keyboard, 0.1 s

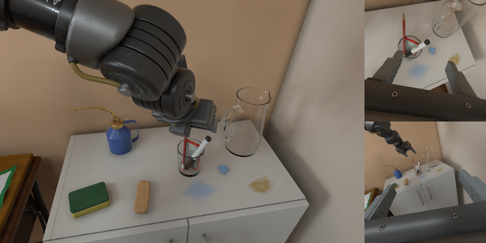R 109 240 -246, 12 7 99, 99 5 -12, 110. L 43 330 417, 30 76 58, 93 -10 -35, 75. Camera 572, 2 61 79, 100 -4 0

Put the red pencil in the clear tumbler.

L> d7 r6 s10 k3 e1 z17
